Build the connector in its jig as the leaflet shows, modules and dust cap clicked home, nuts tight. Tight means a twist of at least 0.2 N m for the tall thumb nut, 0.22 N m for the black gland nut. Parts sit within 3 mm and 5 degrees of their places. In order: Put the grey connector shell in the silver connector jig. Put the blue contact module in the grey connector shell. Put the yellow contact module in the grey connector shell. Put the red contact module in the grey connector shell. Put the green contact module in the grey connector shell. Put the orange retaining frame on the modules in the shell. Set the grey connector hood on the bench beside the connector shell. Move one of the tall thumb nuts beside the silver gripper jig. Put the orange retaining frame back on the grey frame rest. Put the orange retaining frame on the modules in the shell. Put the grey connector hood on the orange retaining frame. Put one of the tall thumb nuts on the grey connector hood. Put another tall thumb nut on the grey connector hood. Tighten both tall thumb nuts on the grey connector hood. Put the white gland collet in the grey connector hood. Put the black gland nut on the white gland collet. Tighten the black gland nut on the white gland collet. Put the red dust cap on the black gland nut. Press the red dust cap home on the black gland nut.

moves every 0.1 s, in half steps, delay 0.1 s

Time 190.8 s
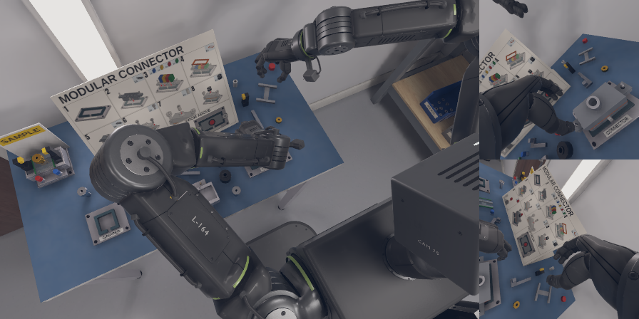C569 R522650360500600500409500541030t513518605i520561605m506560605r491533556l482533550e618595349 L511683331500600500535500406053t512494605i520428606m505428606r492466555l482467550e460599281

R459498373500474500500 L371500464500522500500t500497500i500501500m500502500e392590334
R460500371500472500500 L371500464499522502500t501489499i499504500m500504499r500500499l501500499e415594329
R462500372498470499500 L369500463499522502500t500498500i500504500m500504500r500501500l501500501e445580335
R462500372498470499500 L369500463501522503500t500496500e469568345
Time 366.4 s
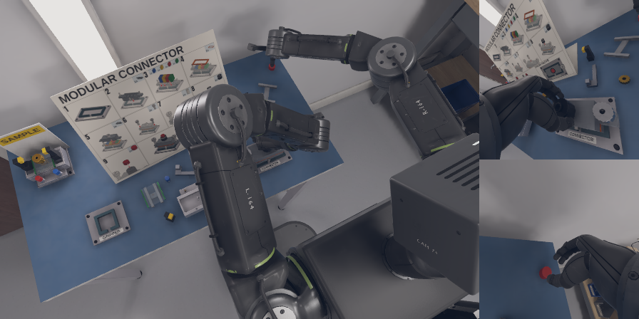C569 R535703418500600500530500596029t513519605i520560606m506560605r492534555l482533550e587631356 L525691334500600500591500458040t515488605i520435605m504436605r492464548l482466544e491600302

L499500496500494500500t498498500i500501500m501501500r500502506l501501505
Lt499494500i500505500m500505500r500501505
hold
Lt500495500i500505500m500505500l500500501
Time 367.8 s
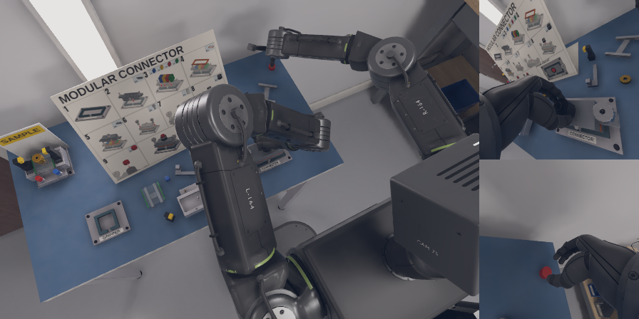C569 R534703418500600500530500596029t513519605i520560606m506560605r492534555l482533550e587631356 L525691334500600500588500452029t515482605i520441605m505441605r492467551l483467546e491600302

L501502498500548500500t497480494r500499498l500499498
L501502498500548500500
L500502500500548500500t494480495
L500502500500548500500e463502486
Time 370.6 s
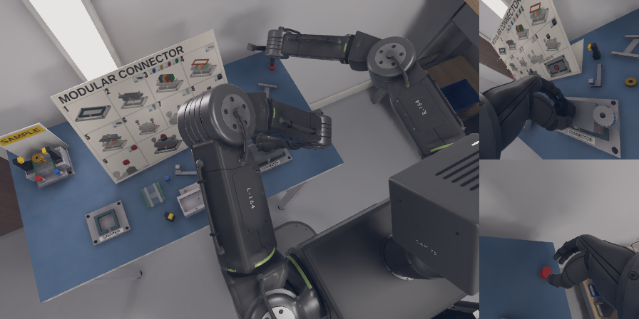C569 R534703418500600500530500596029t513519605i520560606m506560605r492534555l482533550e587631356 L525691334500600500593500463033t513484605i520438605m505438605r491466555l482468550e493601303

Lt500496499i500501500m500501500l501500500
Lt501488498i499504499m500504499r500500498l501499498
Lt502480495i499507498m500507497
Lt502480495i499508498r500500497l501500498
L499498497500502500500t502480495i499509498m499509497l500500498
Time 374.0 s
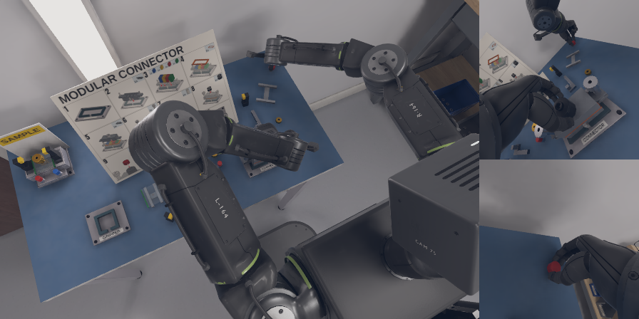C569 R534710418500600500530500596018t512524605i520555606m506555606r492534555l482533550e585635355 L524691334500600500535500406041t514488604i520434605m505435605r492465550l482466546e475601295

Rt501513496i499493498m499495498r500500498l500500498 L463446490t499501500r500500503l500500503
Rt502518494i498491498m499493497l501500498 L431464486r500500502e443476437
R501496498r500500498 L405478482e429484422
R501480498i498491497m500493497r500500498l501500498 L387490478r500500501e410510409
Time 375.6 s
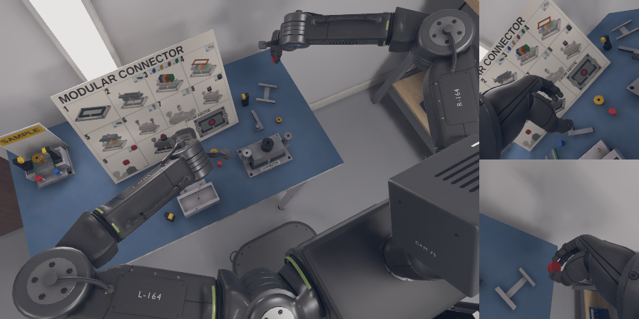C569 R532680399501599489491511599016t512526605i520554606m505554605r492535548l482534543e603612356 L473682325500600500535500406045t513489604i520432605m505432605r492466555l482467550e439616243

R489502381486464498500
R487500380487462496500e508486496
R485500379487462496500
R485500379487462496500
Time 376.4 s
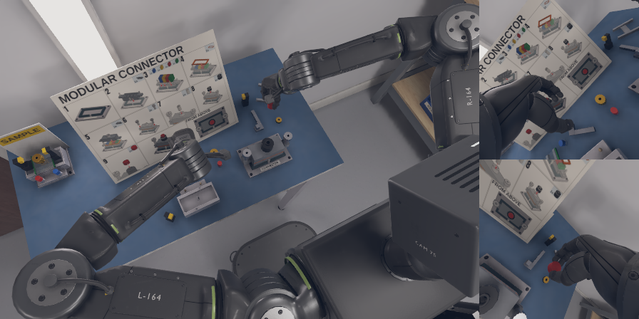C569 R527680358512597479452524584016t512526605i520554605m505554605r491535547l482535542e605608355 L473683325500600500535500406045t513489604i520432605m505432605r492466555l482467550e439617243

R488504395491474495500e464492495
R491510413495482496500e465500497
R495514433496490499500e468502496
R497518459
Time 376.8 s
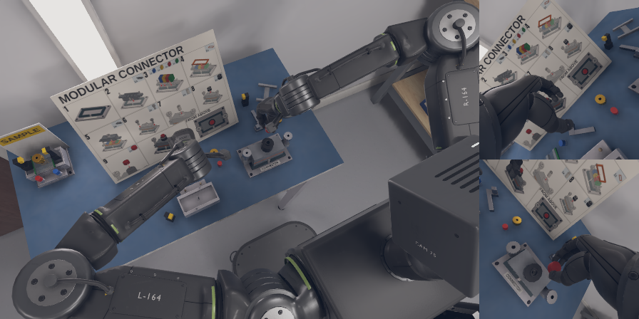C569 R525681341519596478440529574016t512526605i520554605m505554605r491535547l482535542e600607354 L473683325500600500535500406045t513489604i520432605m505432605r492466555l482467550e439617243

R501520479
R502514492
R503508497
hold
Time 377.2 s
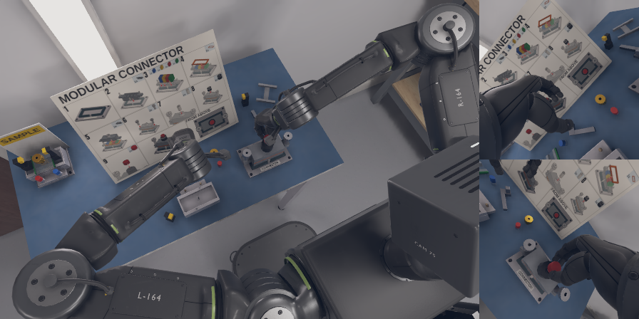C569 R524684336519596478438529573016t512526605i520554605m505554605r491535547l482535542e597608354 L472683325500600500535500406045t513489604i520432605m505432605r492466555l482467550e439617243

hold
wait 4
L504498499
R504500501 L506498500
hold
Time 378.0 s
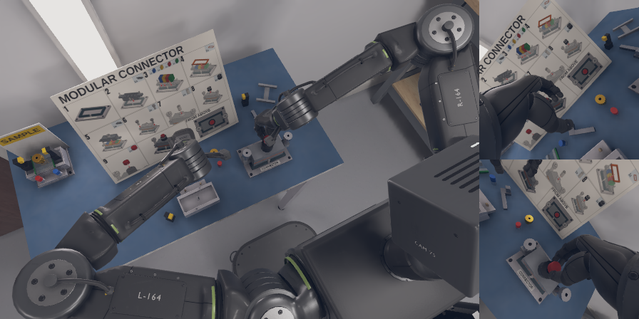C569 R524684336519596477438529573016t512526605i520554605m505554605r491535547l482535542e597608354 L473683325500600500535500406045t513489604i520432605m505432605r492466555l482467550e439617243

hold
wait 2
R501496496502498501500
R501496496506498500500
R502496494
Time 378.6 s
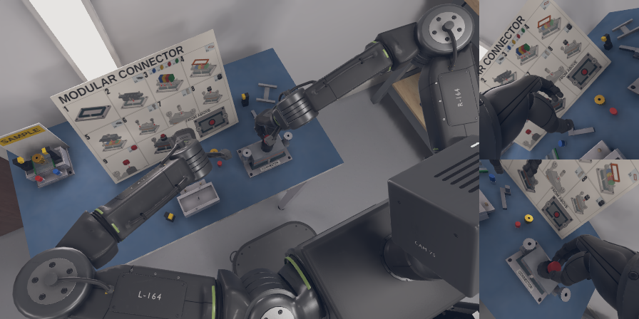C569 R524684336519596478438529573016t512526605i520554605m505554605r491535547l482535542e597608355 L473683325500600500535500406045t513489604i520432605m505432605r492466555l482467550e439617243

R501500496506500500500
hold
R503504499502500501500
hold
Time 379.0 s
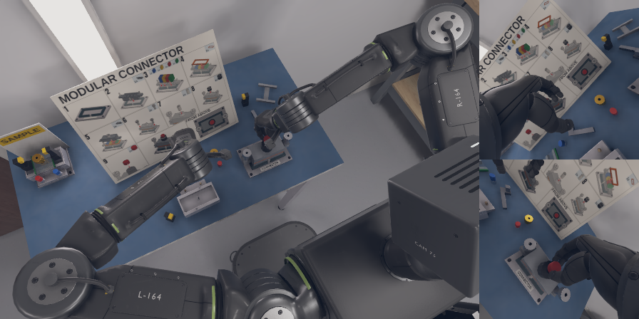C569 R524684335519596481438527574016t512526605i520554605m505554605r491535547l482535542e596607354 L473683325500600500535500406045t513489604i520432605m505432605r492466555l482467550e439617243

R504504499
R505502497
hold
R506502496501500503500
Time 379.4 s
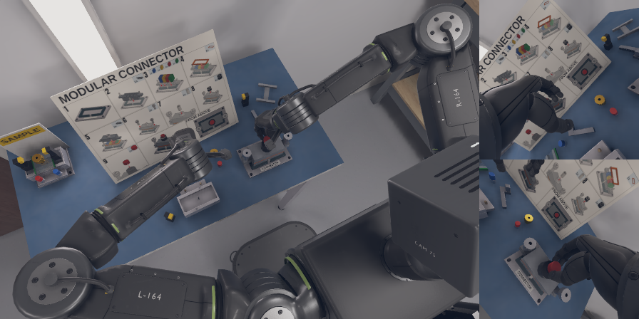C569 R524685335519596481438527573016t512526605i520554605m505554605r491535547l482535542e596608354 L473683325500600500535500406045t513489604i520432605m505432605r492466555l482467550e439616243

R506502494506500506500
R507502492515500513500
R509500492524500518500
R509500490528500524500
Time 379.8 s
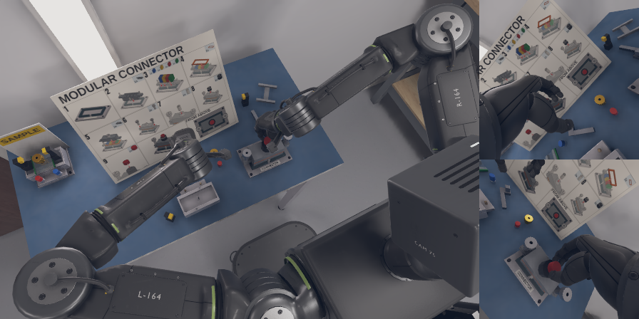C569 R525685335516598485437522574016t512526605i520554605m505554605r491535547l482535542e596608354 L473683325500600500535500406045t513489604i520432605m505432605r492466555l482467550e439617243

R509502490530500524500
R506504494523500520500e492502499
R504504495515500513500e495504503
R501506496508500509500
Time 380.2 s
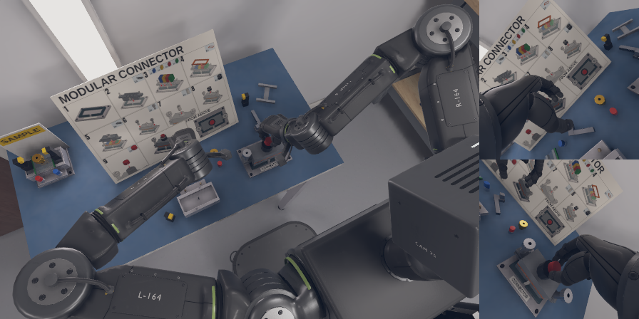C569 R525685334503600500435502576016t512526605i520553605m505554605r491535547l482535542e596608354 L473683325500600500535500406045t513489604i520432605m505432605r492466555l482467550e439616243

R503504499
hold
R502502501500500500500
hold
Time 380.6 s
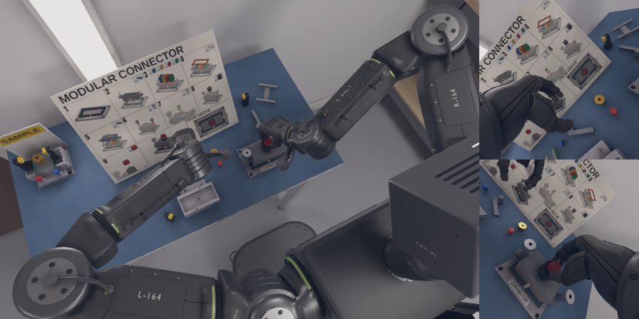C569 R525686334499600504435497576016t512526605i520554605m505554605r491535547l482535542e596609355 L473683325500600500535500406045t513489604i520432605m505432605r492466555l482467550e439616243

hold
Rt502512496i499494498m500494497
Rt501504499i500498499m500498499
Rt500499500i500501500m500501500
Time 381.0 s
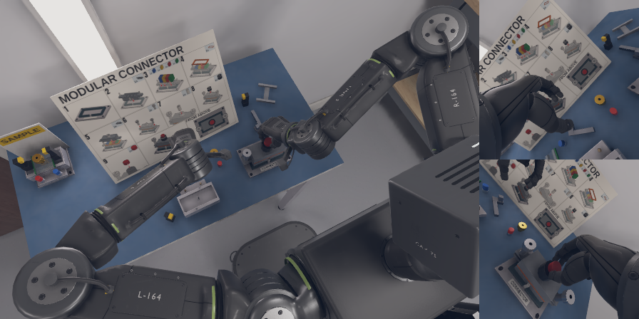C569 R525686334500600504435497576016t512525605i520553605m505554605r491535547l482535542e596609355 L473683325500600500535500406045t513489604i520432605m505432605r492466555l482467550e439616244

Ri500501500m500502500
Rt500499500i500502500m500502500
Rt500498500i500503500m500503500
Rt500494499i500506500m500505500r500500501l500500501
Ri500504500m500503500r500499504l501498502
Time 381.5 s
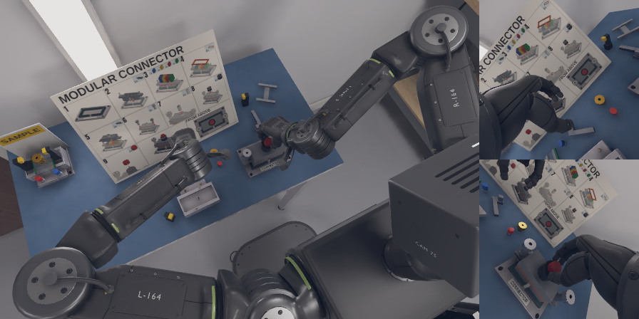C569 R525686334500600504435497576021t512523605i520556605m505557605r491535547l482535542e596609355 L473683325500600500535500406045t513489604i520432605m505432605r492466555l482467550e439616243

Rt500497500r500499503l500499503
Rr500499506l500499505
R503498499l500499504
R503496499
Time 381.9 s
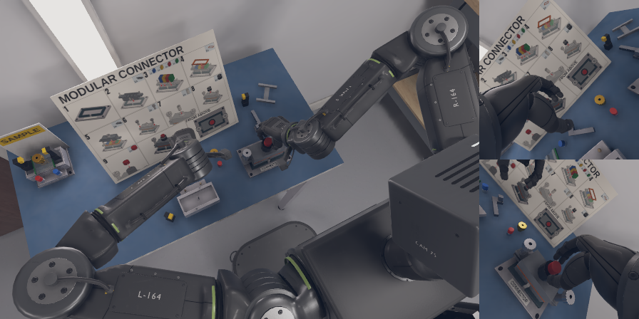C569 R525686334500600504435497576029t512518605i520560605m505560605r491534551l482534546e596609355 L473683325500600500535500406045t513489604i520432605m505432605r492466555l482467550e439616243

R503492499498500499500t500501500r500500502l501499502
R504486499496500499500
R504482499494500500500
R505482497
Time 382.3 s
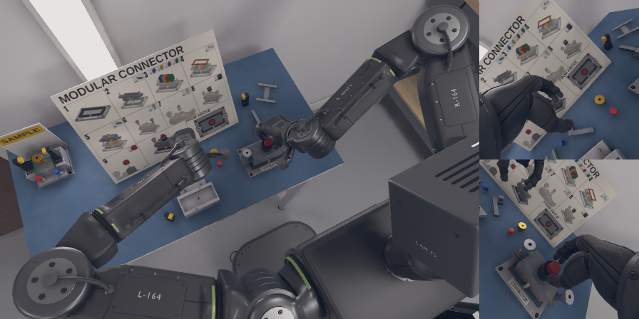C569 R525685334500600503435498576029t512519605i520560605m505560605r491534555l482532549e596608355 L473683325500600500535500406045t513489604i520432605m505432605r492466555l482467550e439616243

R503484497
R503490499498500499500
hold
hold
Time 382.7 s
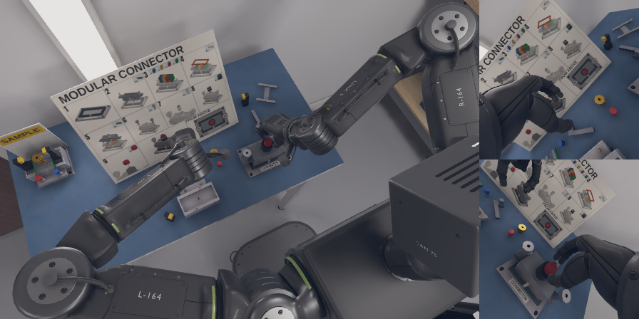C569 R525683334500600500435500576028t512519605i520560605m505560605r491534555l482532550e598607354 L473683325500600500535500406045t513489604i520432605m505432605r492466555l482467550e439616243

hold
Rt500504500i500497500m500498500
Rt500506500i500495500m500496500
Rt500506500m500496500
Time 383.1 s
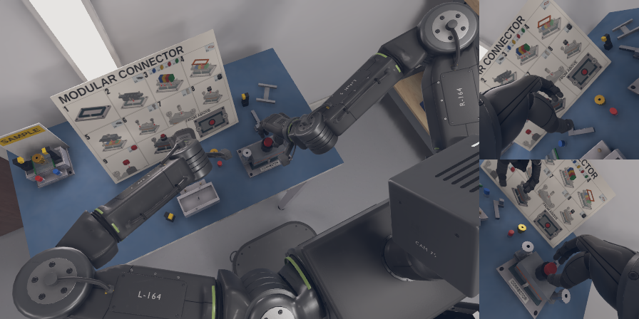C569 R525683334500600500435500576025t512521605i520559605m505559605r491534555l482532550e598607354 L473683325500600500535500406045t513489604i520432605m505432605r492466555l482467550e439616243

Rt500505500i500495500m500496500
Rt500505500i500495500m500496500
Rt500505500i500495500m500496500
Rt500505500i500495500m500496500
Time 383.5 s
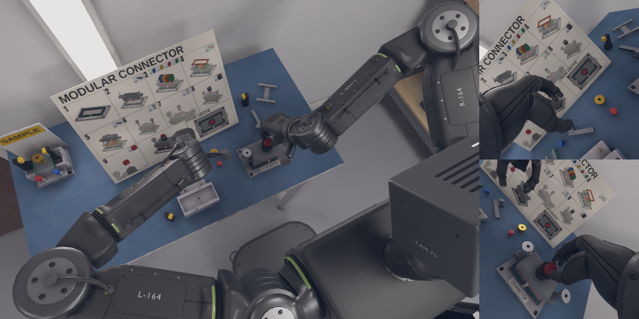C569 R525683334500600500435500576013t512527605i520552605m505554605r491534555l482532550e598607354 L473683325500600500535500406045t513489604i520432605m505432605r492466555l482467550e439616243

Rt500505500i500495500m500495500
Rt500505500i499495500m500495500
Rt500506500i499494500m500495500
Ri500494500m500495500
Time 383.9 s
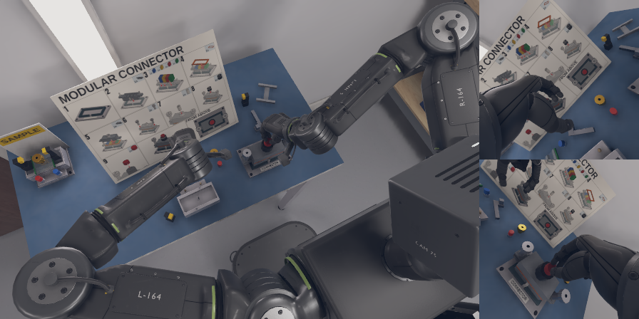C569 R525683334500600500435500576002t513533605i520547606m505548605r491534555l482532550e598607354 L473683325500600500535500406045t513489604i520432605m505432605r492466555l482467550e439616243

R503500499m500495500
Rt500505498i499497499m500498499
Rt501513495i498493497m499495497r500500499l500501499
Rt502515494i498493497m499495497r500500497l501500498
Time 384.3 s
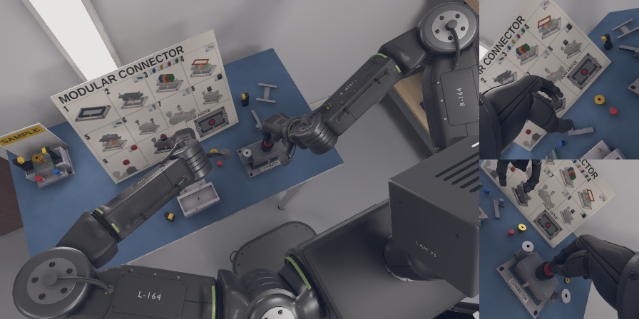C569 R525683334500600500435500576000t512536605i520543606m505544605r491534555l482532549e598607354 L473683325500600500535500406045t513489604i520432605m505432605r492466555l482467550e439616243

R503500499t502512496l501500498
Rt501504499i499498499m500499500l501500498
R503502499t501503499r500500498l500500498
R503502499r500500498
R503504499r500501498l500501499
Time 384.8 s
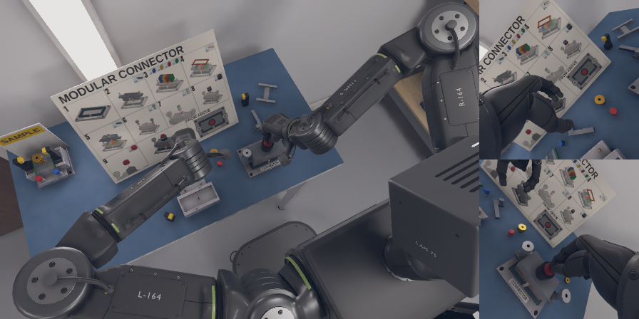C569 R525683334500600500435500576000t512538604i520542605m505544605r491534552l483533547e598607355 L473683325500600500535500406045t513489604i520432605m505432605r492466555l482467550e439616243

R503506499
R503508499t502511496i498494498m500496498
R503512499t504525487i496487494m500489493
R503516499t506536476i494481490m499483489r500500499l500501499
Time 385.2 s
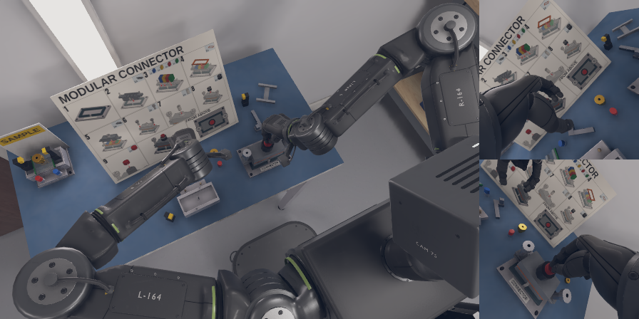C569 R525683334500600500435500576000t512537604i520542605m505544605r492535551l482534546e598608355 L473683325500600500535500406045t513489604i520432605m505432605r492466555l482467550e439616243

R503520499t507535475i494481489r500501498e493508502
R505518497t506524481i494483491m501491494l500501498
Rt505516488i495486492r500501498
Rr500501498
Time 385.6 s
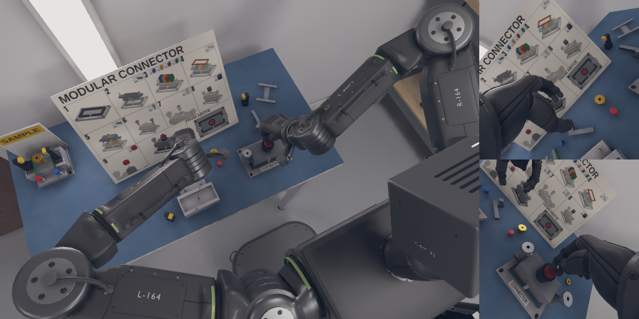C569 R524684334499600501435499576000t513556595i519537603m504533598r492535549l482535544e597608355 L473683325500600500535500406045t513489604i520432605m505432605r492466555l482467550e439616244

Ri495486492l500500499
hold
Rt504513490i496488493m500497499r500500498l500501499
Rt502507497i498491495m500501501r500501498l500501498
Rt501500502i499495497m500504503
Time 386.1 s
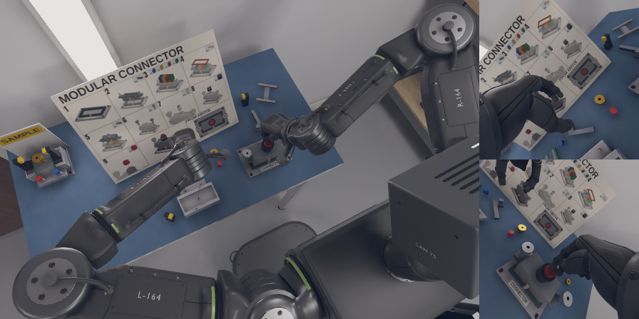C569 R524684334499600501435499576000t513555596i519537603m504533598r492536547l482535543e597608355 L473683325500600500535500406045t513489604i520432605m505432605r492466555l482467550e439616244

R509512497t500498503i501496496m499505502r499500500l500500499
R509502497t500488506i503502498m499510503r500499501l501499503
R506496496t498479508i503509501m499512504r500498505l501498506
Rt498473508i503515502m499518504r500498508l501497506
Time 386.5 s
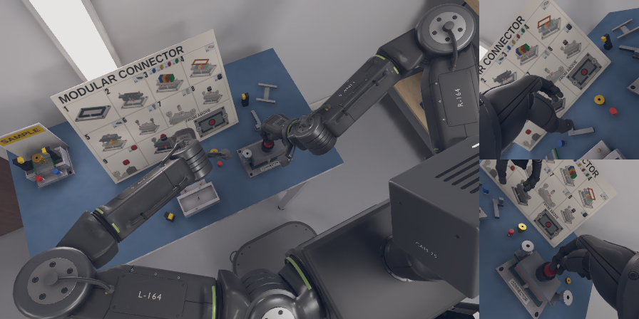C569 R525684334500600500435500576000t513554599i520537601m504537600r491536546l481535542e598608355 L473683325500600500535500406045t513489604i520432605m505432605r492466555l482467550e439616244

Rt498470506i502520502m500520504r500498507l500499506
R503496499t498475504i501517501m500517502l500499503
Rt499476502i500510501m501509501r500500502
Rt500487500i499504501l500500501
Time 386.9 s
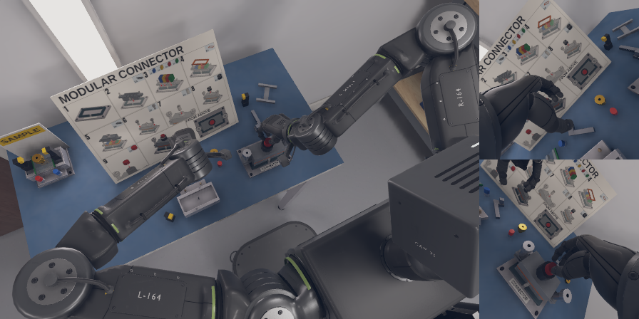C569 R525684334500600500435500576015t511529606i523556603m503557604r492534554l482533549e598607354 L473683325500600500535500406045t513489604i520432605m505432605r492466555l482467550e439616243

Rt500495499r500500501
Rt501500499i498500501m501500500
hold
Rm501500501
R503504499
